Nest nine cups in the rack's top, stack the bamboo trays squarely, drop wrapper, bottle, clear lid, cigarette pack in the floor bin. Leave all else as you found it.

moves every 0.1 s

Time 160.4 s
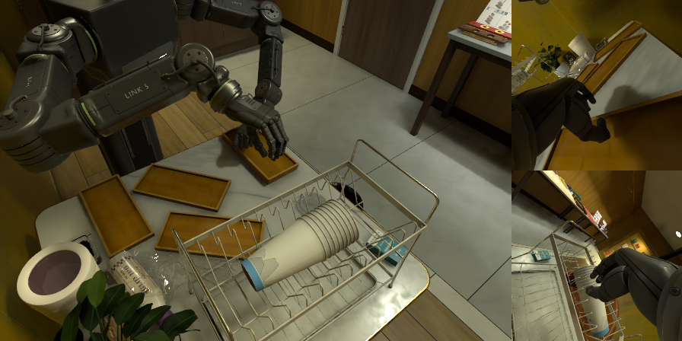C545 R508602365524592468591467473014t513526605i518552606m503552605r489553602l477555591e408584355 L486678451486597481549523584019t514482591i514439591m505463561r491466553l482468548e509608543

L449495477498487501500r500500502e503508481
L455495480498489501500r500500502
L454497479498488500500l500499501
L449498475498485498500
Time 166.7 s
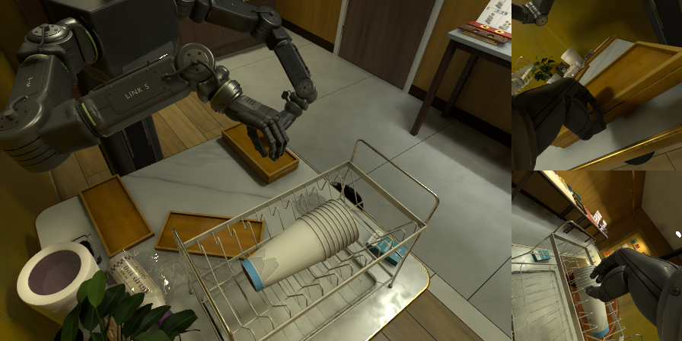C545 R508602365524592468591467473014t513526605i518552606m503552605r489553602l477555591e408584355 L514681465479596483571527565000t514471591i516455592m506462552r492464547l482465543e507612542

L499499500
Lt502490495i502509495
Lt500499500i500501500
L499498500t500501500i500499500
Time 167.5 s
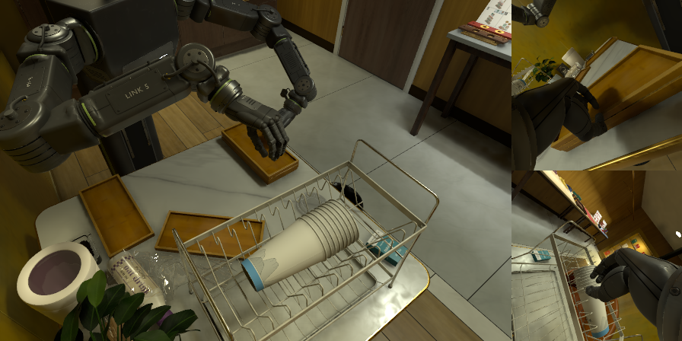C545 R508602365524592468591467473014t513526605i518552606m503552605r489553602l477555591e408584355 L512677464479596483571527565006t514475591i515451592m506462553r492464547l482465543e507611543

L460484476500499500500t499513501i498487500m500502506r500502505
L445492467t500507501m500502506r500501504l500501505e502502492
L437498462t500501499m500500505e503505484
L434500460m500499504r500500502e505506477
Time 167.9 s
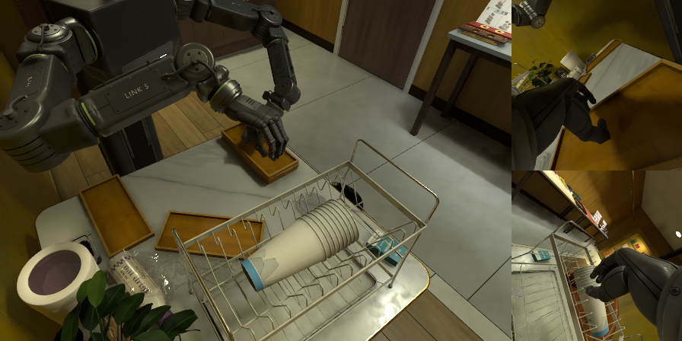C545 R508602365524592468591467473014t513526605i518552606m503552605r489553602l477555591e408584355 L494675453479596483570527566019t514483591i514440592m506464560r492465552l481466548e508611542

L433500459l500500501
L432500459r500500502l501500501
L432500459499499500500r500500502
L432500460e504507451
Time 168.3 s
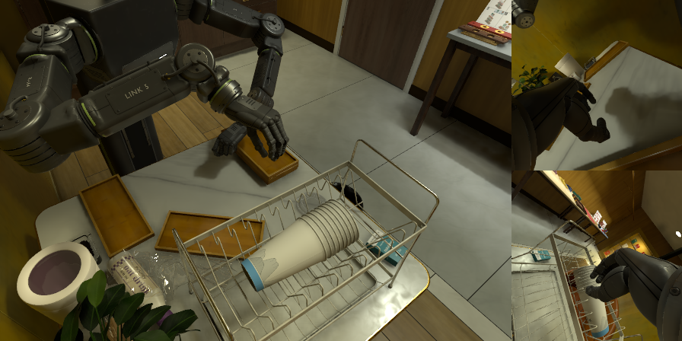C545 R508602365524592468591467473014t513526605i518552606m503552605r489553602l477555591e408584355 L472675439479596483570527566018t514482591i514439592m506463562r492466554l482466549e510614531

L432500460499499499500l500500501
L433500460r500500501
L433500460l500501501
L432500460
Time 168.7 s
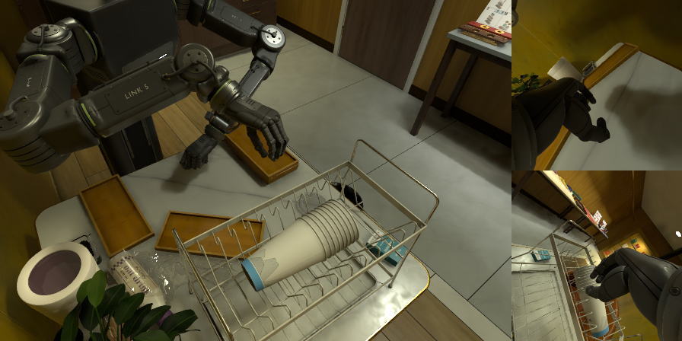C545 R508602364524592468591467473014t513526605i518552606m503552605r489553602l477555591e408584355 L450676425480597483570526567018t514482591i514439592m506463562r492466555l482467550e510615511

L432500460
L432500459
L433501459499499499500
L434502460
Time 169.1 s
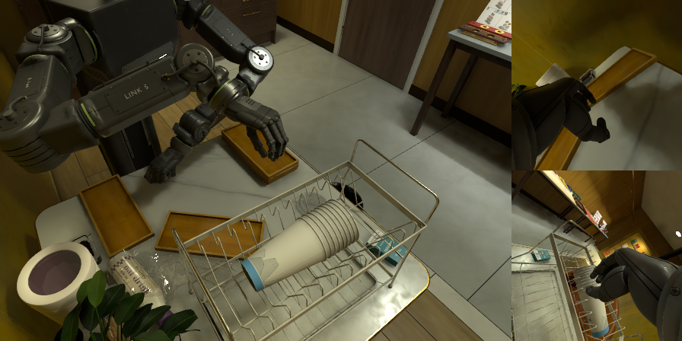C545 R507602364524592468591467473014t513526604i518552606m503552605r489553602l477555591e408584355 L427676411480597483570526567018t514482591i514439592m506463562r492466555l482467550e500624492

L435503461
L446508468e450528468
L464516478e458528485
L481519490e469525499
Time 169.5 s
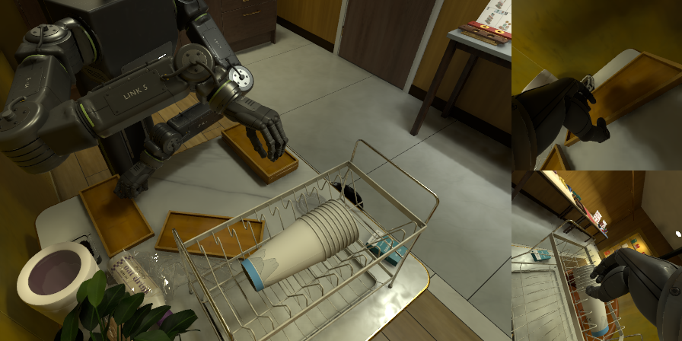C545 R507602364524592468590467473014t513526605i518552606m503552605r489553602l477555591e408584355 L410679401481597482570526567018t514482591i514439592m506463562r492466555l482467550e484634480

L493515497e481518505
hold
hold
hold
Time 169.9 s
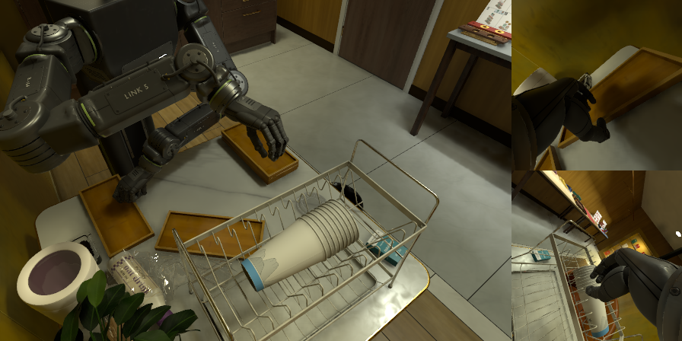C545 R507602364524592468591467473014t513526605i518552606m503552605r489553602l477555591e408584355 L409682400481597482570526567018t514482591i514439592m506463562r492466555l482467550e479638481

L499500501
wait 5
L500499502
hold
hold
hold
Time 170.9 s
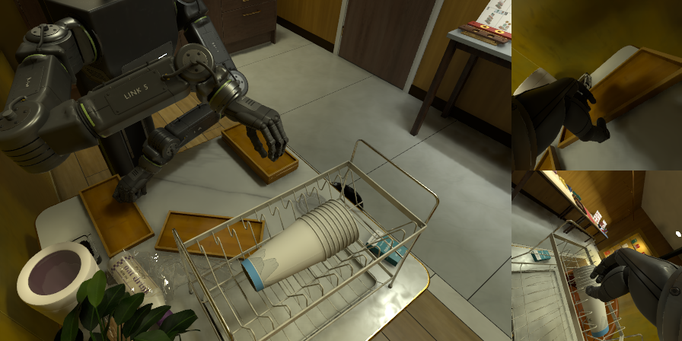C545 R507602364524592468591467473014t513526605i518552606m503552605r489553602l477555591e408584355 L409682400481597482570526567018t514482591i514439592m506463562r492466555l482467550e479638481

L499507503t500497500i500503500e494508505
L499514504t501495500i501505500e488514510
L499518504500499500500i501505500e484518513
L499517503i501505500e484516511
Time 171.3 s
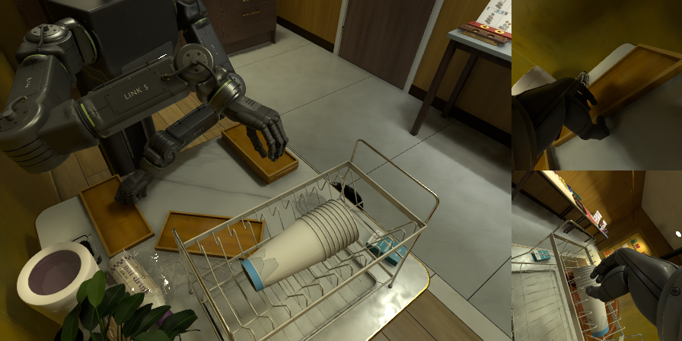C545 R507602364524592468591467473014t513526605i518552606m503552605r489553602l477555591e408584355 L409686401481597482569526567012t514478591i515444592m506463562r492466555l482467550e476642484

L499512502t500498500i500505500e488511507
Lt500498500i500505500
Lt500497500i501505500
L499501501t500497500i501505500
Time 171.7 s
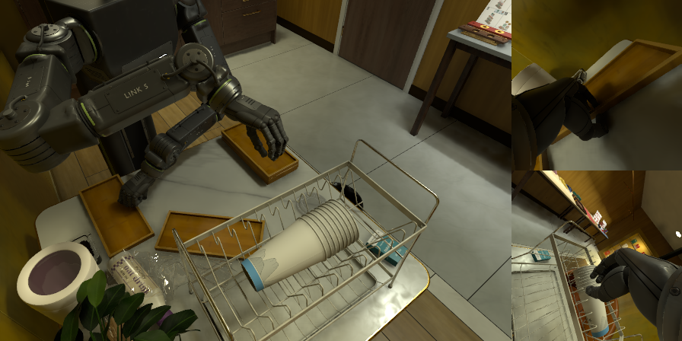C545 R507602365524592468591467473014t513526604i518552606m503552605r489553602l477555591e408584355 L409688401482597482569526567007t515476590i515450592m506463562r492466555l482467550e473645486

Lt500496500i501505500
Lt500496500i500505500
Lt500496500i500505500
Lt500501500i500501500
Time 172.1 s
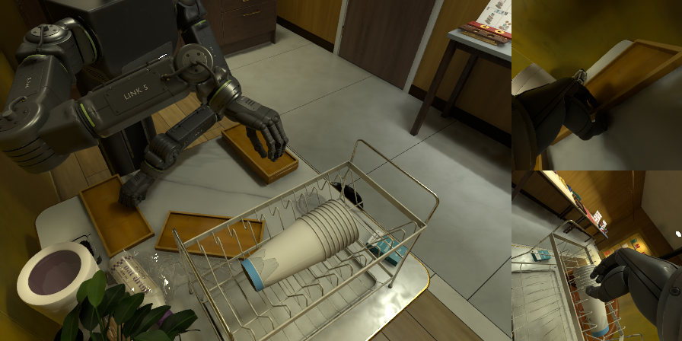C545 R507602364524592468590467473014t513526605i518552606m503552605r489553602l477555591e408584355 L409688401481597482569526567002t514473591i516454592m506463562r492466555l482467550e473645486

L500501501t501494496i501506496m500500499r500500499l500500499
L500501501t502487493i503512492m500500497r500500497l501500498
Lt502483490i503515490
Lm500500497r500500498l501500498
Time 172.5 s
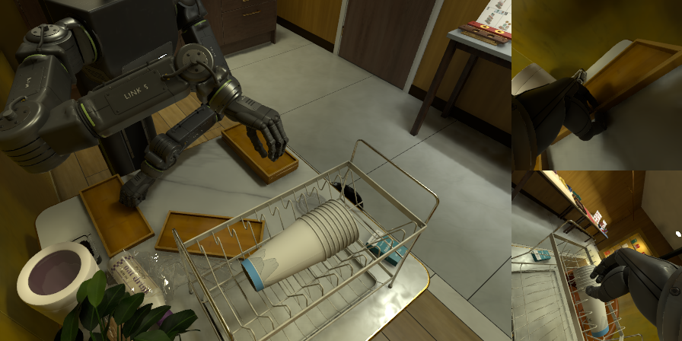C545 R507602364524592468591467473014t513526605i518552606m503552605r489553602l477555591e408584355 L409689401481597482569526567000t515472590i516455590m506463559r492466553l483467548e473645486

Lt502482490i503516490m500500497r500500498l501500498
Lr500500498
L502494503i503516489m500500497r500500498l500500498
L506485505
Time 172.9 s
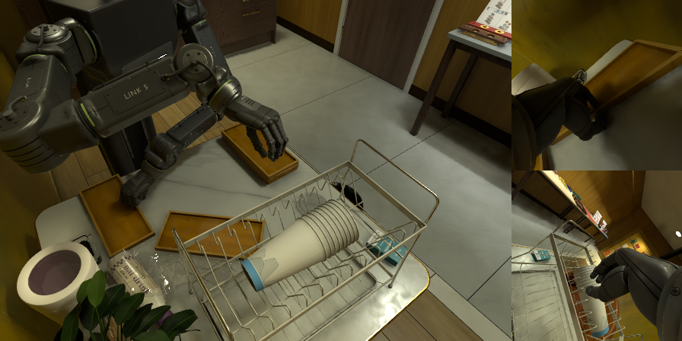C545 R507602364524592468591467473014t513526605i518552606m503552605r489553602l477555591e408584355 L409688401481597482569526567000t514472591i516456592m506463556r492466550l483467546e473645486

L518478512t502482488m500500498r500500498l500500498
L535478523m500500498r500500498
L550481533
L559483538500501500500
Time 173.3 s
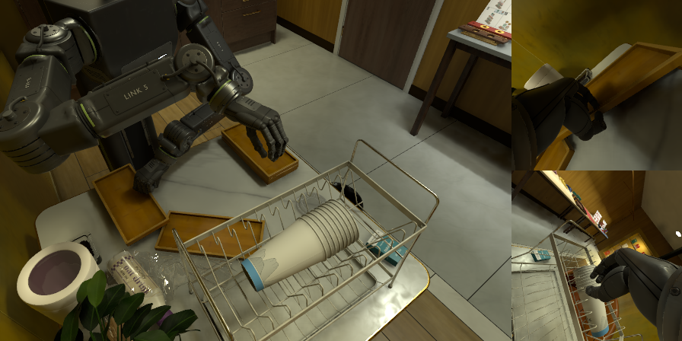C545 R507602364524592468591467473014t513526605i518552606m503552605r489553602l477555591e408584355 L421681409482597482569526568000t514471591i516456592m506463553r492466549l483467544e482642493

L562483540
L562484540
L562484540t503482489m500499499r499499499l500499499
L562484540
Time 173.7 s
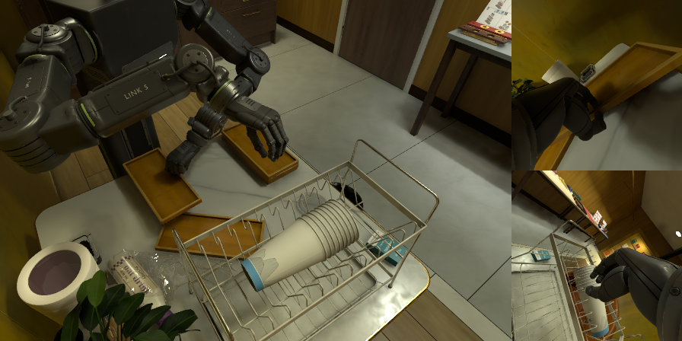C545 R507602364524592468591467473014t513526605i518552606m503552605r489553602l477555591e408584355 L443676422482597482570526567000t514471591i516456592m506462553r492466548l482467544e497634509

L563485541
L563485541
L563484540
L562484540
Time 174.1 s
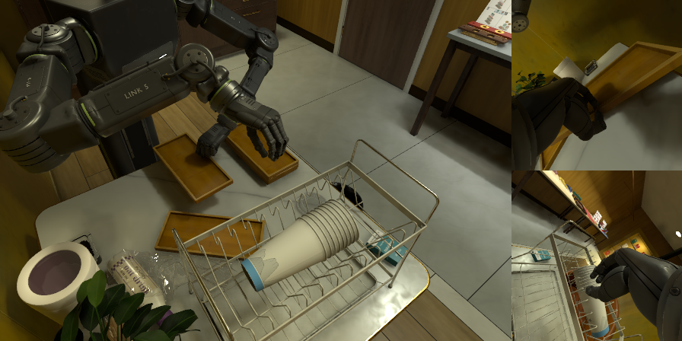C545 R508602365524592468591467473014t513526605i518552606m503552605r489553602l477555591e408584355 L464671436482597482570526567000t514471591i516456592m506462552r491465548l482466543e504624527

L562484540500501500500
L563485540
L563485540
L563485540e500478530
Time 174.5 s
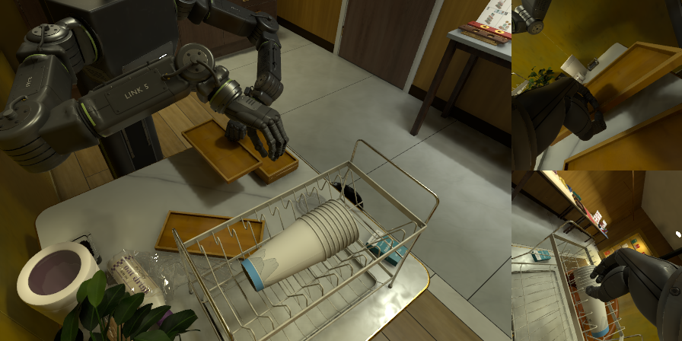C545 R508602365524592468591467473014t513526605i518552606m503552605r489553602l477555591e408584355 L486666450482597482570526567000t514471591i516456592m506462552r491465548l482466543e505617542

L563484540e500479525
L563484540e500481519
L558493537e499488513
L549509531e499497504
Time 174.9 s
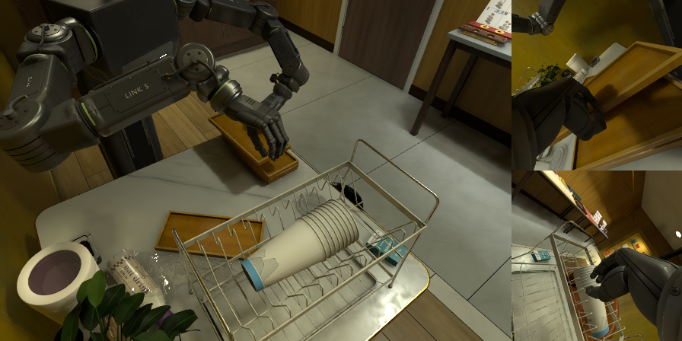C545 R508602365524592468591467473014t513526605i518552606m503552605r489553602l477555591e408584355 L506662463482597482570526566000t514471591i516456592m506462552r491465548l482466543e505610550

L534523522
L519530512500501500500
L507527505
L501516501
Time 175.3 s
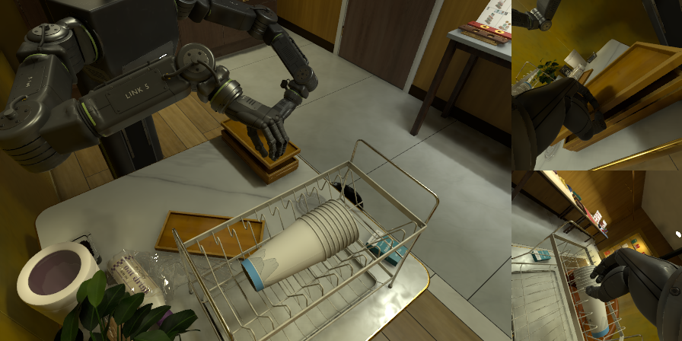C545 R508602365524592468591467473014t513526605i518552606m503552605r489553602l477555591e408584355 L513672467481597482571526566000t514471591i516456592m506462552r491465548l482466543e504613548

L499507500
hold
hold
hold
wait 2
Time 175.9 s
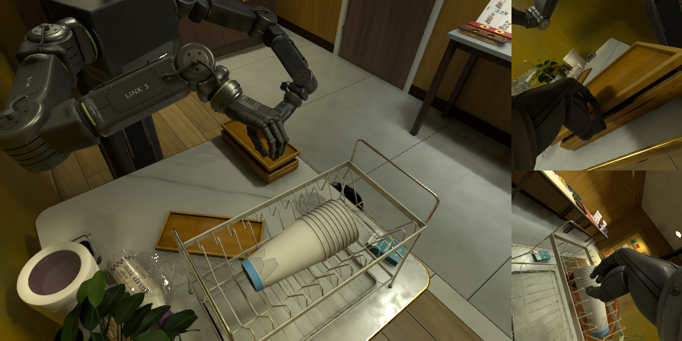C545 R508602365524592468591467473014t513526605i518552606m503552605r489553602l477555591e408584355 L513673467481597482571526566000t514471591i516456592m506462552r491465548l482466543e504614548

L499498500
L499498499
hold
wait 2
L499508499500500502500
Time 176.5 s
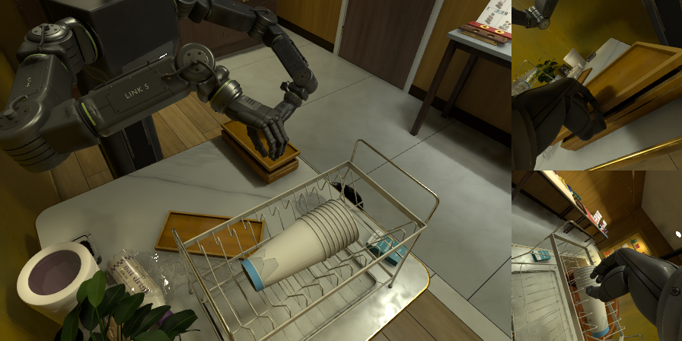C545 R508602365524592468591467473014t513526604i518552606m503552605r489553602l477555591e408584355 L513673466481597482571526566000t514471591i516456592m506462552r491465548l482466543e504614548

L499516498500501503500
L498516498
Li504516487r500499499l500499499
hold
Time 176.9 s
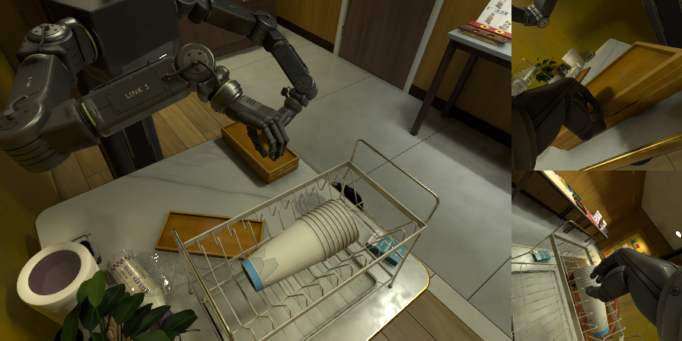C545 R508602365524592468591467473014t513526605i518552606m503552605r489553602l477555591e408584355 L513678466479596483571527565000t514471591i516456592m506462552r491465547l482466543e504616545

L499499500
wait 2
Lt502490495i502509494
L499498500t501500500i500501500
L499497500t500501500i500499500
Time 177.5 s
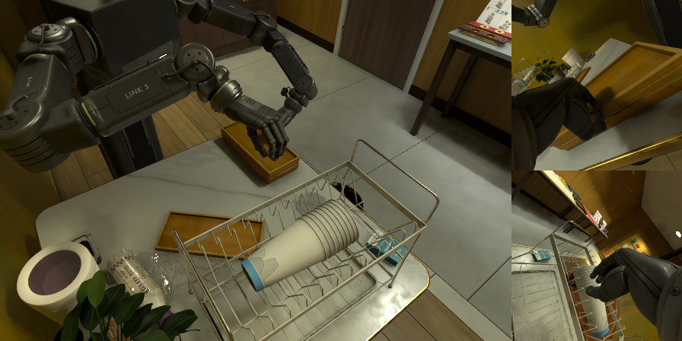C545 R508602365524592468591467473014t513526605i518552606m503552605r489553602l477555591e408584355 L513677466479596483571527565001t514472591i516455592m506462552r491464547l482465543e504616545

L499495500t500502500i500498500
L496487496500499500500t500502499i500498499
L492479488500496500500t500503500i500497500
L483480469500491500500t500507500i499490500m500501504r500500502l500500502e504495496
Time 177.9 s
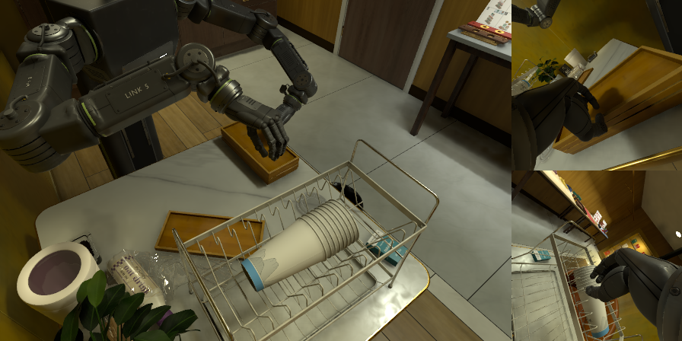C545 R508602365524592468591467473014t513526605i518552606m503552605r489553602l477555591e408584355 L512673463479596482569527567006t514476591i516452592m506462553r491464547l482465543e504615546

L474487451500485500500t499511501i498486500m500502506r500501503l500501503e505501487
L466495439500481500500t499506500m500502506r500502506l500502505e505507479
L463498434500480500500m499500505r500501505l500501503e505509472
L462498432499479499500t500499499m499499504l500500503e506508466
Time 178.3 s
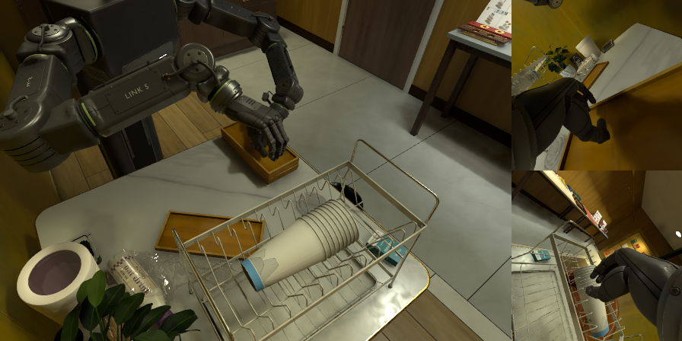C545 R508602365524592468591467473014t513526605i518552606m503552605r489553602l477555591e408584355 L501671443483597480553526580019t513483591i514439592m505464560r492466553l481467547e506616540

L462498431499479499500r500500502l501500501
L462498431499479499500r500500502l501500501
L462498431499479499500l501500501
L462498431498479499500l500500501
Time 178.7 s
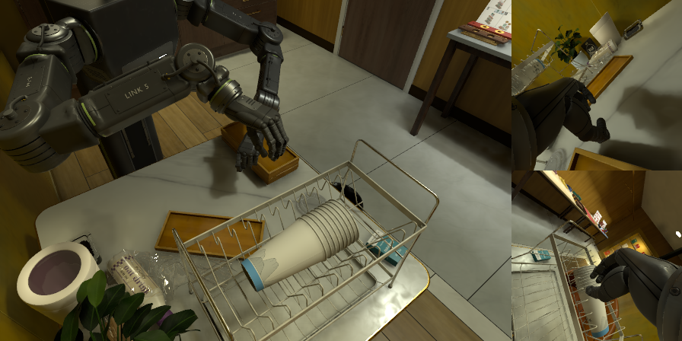C545 R508602365524592468591467473014t513526604i518552606m503552605r489553602l477555591e408584355 L489671419490597477532525591019t513482590i514439592m505463562r492466555l482467549e508618524

L461497431498479499500l500500501
L461497431498478499500
L463500433499478499500
L469510442499481499500
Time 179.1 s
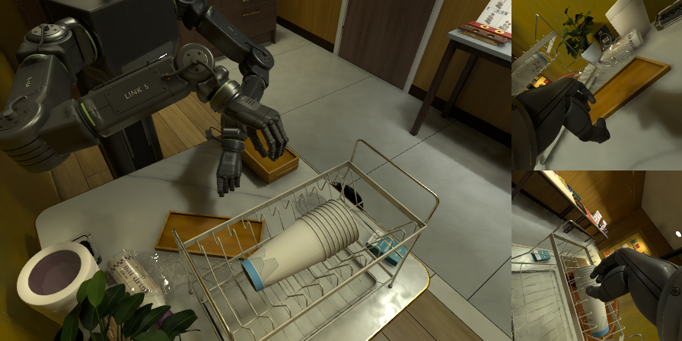C545 R507602364524592468591467473014t513526605i518552606m503552605r489553602l477555591e408584355 L477671396496597475510525596019t514482590i514439592m505463562r492466555l482467550e500629504

L476522455499485499500
L485529474499491499500
L492529488
L498521498
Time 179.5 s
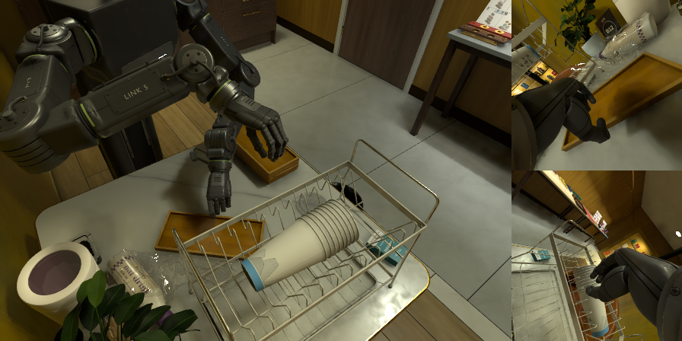C545 R507602364524592468591467473014t513526605i518552606m503552605r489553602l477555591e408584355 L472680386499597474500526597019t514482590i514439592m505463562r492466555l482467550e489637494

L499512501500499500500
hold
hold
hold
L500499501
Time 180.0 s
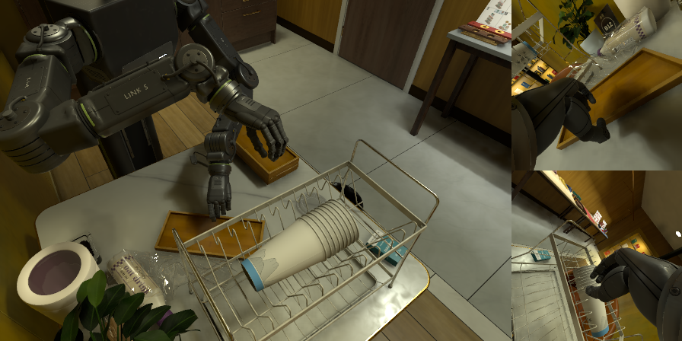C545 R507602364524592468591467473014t513526605i518552606m503552605r489553602l477555591e408584355 L472682386499597474500526597019t514482590i514439592m505463562r492466555l482467550e487639493

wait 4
L500499502
hold
hold
L500500502
hold
hold
hold
L499506503t501495500i501505500
L499513505499500499500
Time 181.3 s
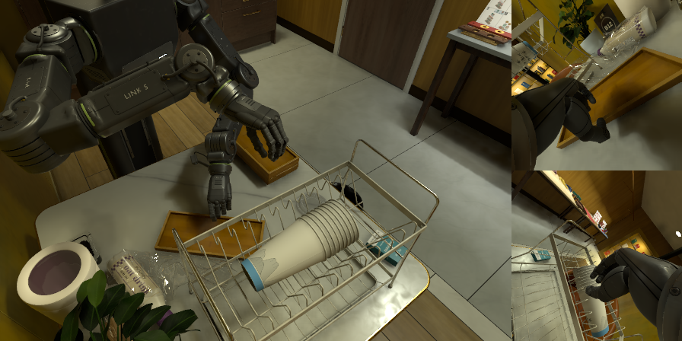C545 R507602364524592468591467473014t513526605i518552606m503552605r489553602l477555591e408584355 L472683387499597474500526597017t514481590i514440592m505463562r492466555l482467550e487639494

L500518505i501505500
L500517503t500498500i500505500
L500511502i500505500
Lt500498500i500505500
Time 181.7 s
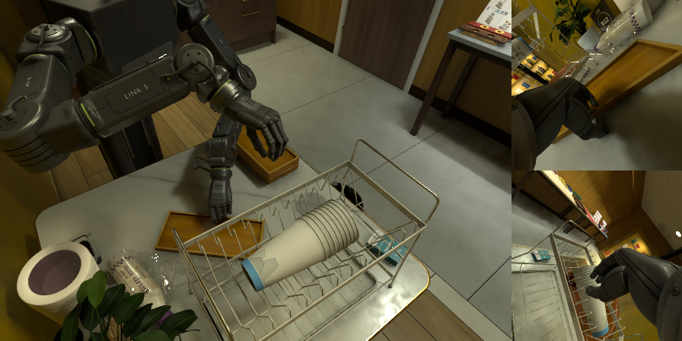C545 R507602364524592468591467473014t513526605i518552606m503552605r489553602l477555591e408584355 L472688387500596473500527596010t514477590i515447592m505463562r492466555l482467550e485641495

Lt501497500i501506500
L500501501t501496500i501506500
L500500500i501506499
Lt500496500i500506500
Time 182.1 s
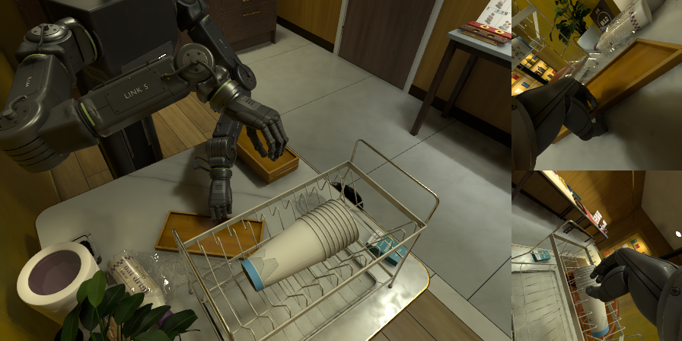C545 R507602364524592468591467473014t513526605i518552606m503552605r489553602l477555591e408584355 L472688388500596474500526596004t515474591i516452592m505463562r492466555l482467550e485641495

Lt500497500i500501500
Lt500496500
Lt500500499i500501499
Lt501494497i502508496m500500499r500500499l500500499
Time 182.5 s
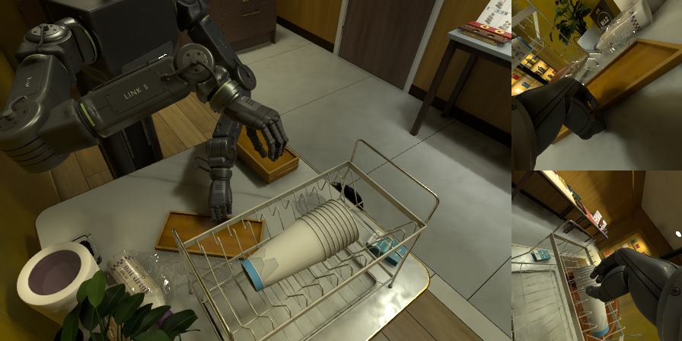C545 R507602364524592468591467473014t513526604i518552606m503552605r489553602l477555591e408584355 L472688387500596473500527596000t515471591i516453592m505463562r492466555l482467550e485641495

Lt502488493i503515491m500500497r500500497l500500498
Lt502484490i503517488l501500498
Lm500500497l501499498
Lt503483490i503517489m500500497r500500498l501499498
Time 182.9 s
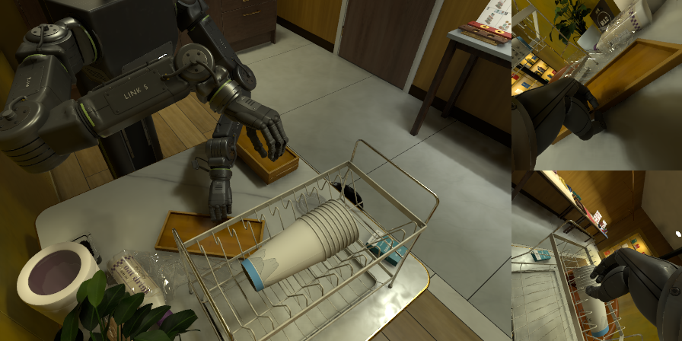C545 R507602364524592468590467473014t513526605i518552606m503552605r489553602l477555591e408584355 L472688387500596474500526596000t514471590i516455591m505463558r492466552l482466547e485641494

L497494503r500500498
L492485504m500500497r500500498l500500498
L482476507500501500500
L471471511500503500500t503482488i504516487m500500498r500500498l500500498
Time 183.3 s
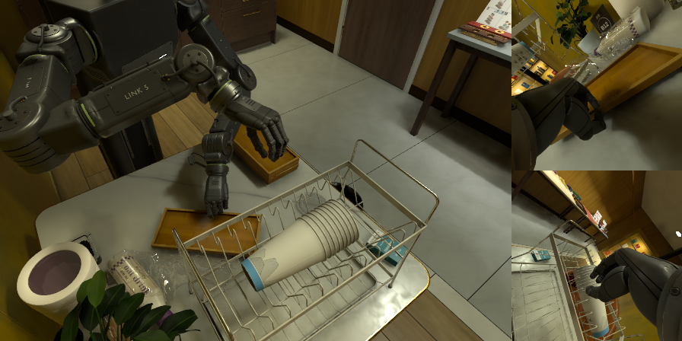C545 R508602364524592468591467473014t513526605i518552606m503552605r489553602l477555591e408584355 L469684389500597474500526597000t514471591i516455592m505463555r492466550l482466545e485641496

L474463516500508500500m500500498r500499498
L489452521500513500500
L510453531499517500500
L528468546500519500500m500499499r500499499l500499499e551458538
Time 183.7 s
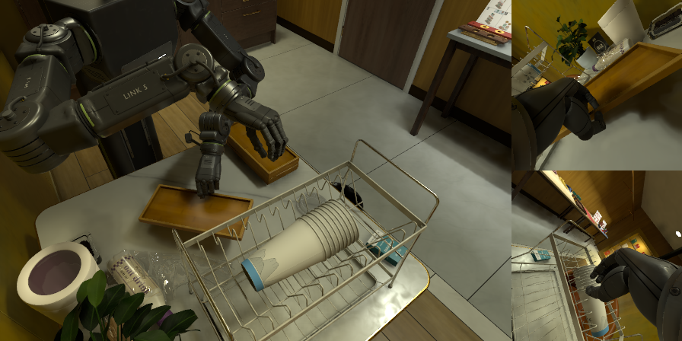C545 R507602364524592468590467473014t513526605i518552606m503552605r489553602l477555591e408584355 L466670397497597474515526595000t514471591i516455592m505463553r492465548l482466544e492636500

L539484558500519500500e549454552
L544493565500519501500
L545496566500518501500
L546497566500517501500
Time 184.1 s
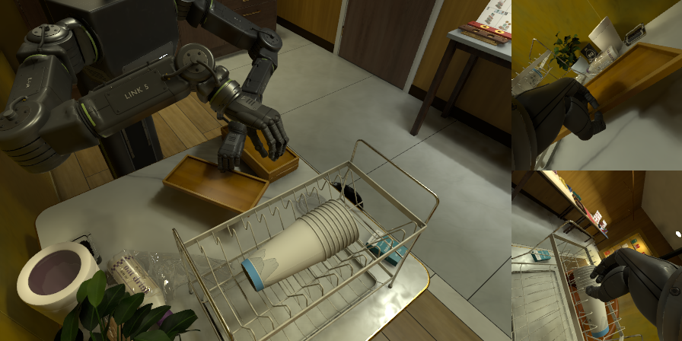C545 R508602365524592468591467473014t513526605i518552606m503552605r489553602l477555591e408584355 L480667418491597476536525590000t514471591i516455592m505462552r492464548l482465543e507621518

L546498566500517501500
L546498565499517501500
L546498565499518501500
L545498565499518500500
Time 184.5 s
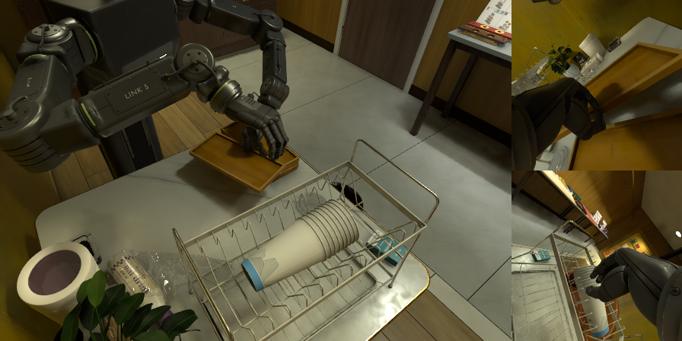C545 R508602365524592468591467473014t513526605i518552606m503552605r489553602l477555591e408584354 L496668440486597478553526581000t514471591i516455592m505462552r492464548l482465543e508613537

L545499565500518500500
L544499564500517500500
L539501556500515501500
L529504544500512501500e498495509
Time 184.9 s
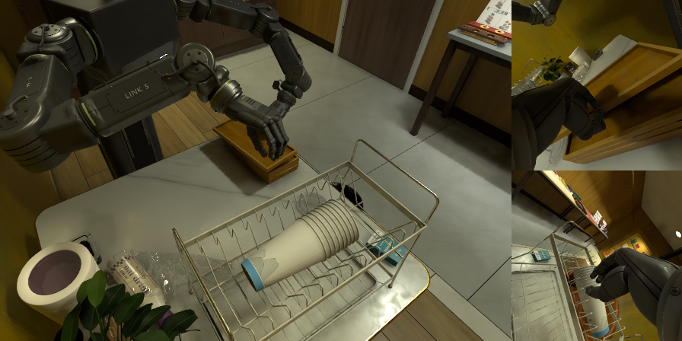C545 R508602365524592468591467473014t513526605i518552606m503552605r489553602l477555591e408584355 L510668461482597481567526569000t514471591i516455592m505462552r492464548l482465543e506611547

L519505528e500497503
L510504515500504500500e501498499
hold
hold
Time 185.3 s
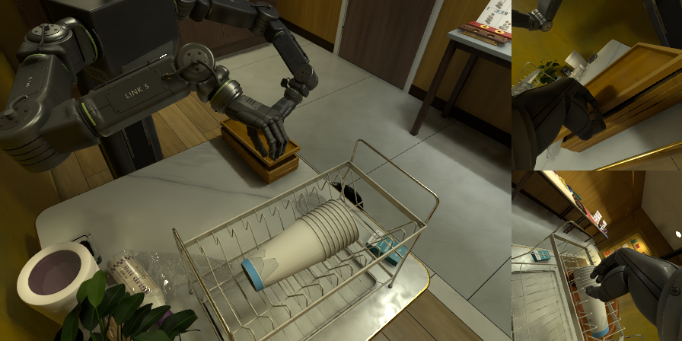C545 R508602365524592468591467473014t513526605i518552606m503552605r489553602l477555591e408584355 L513669466481597482571526566000t514471591i516455592m505462552r492464548l482465543e505610548

hold
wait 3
L498499499
hold
hold
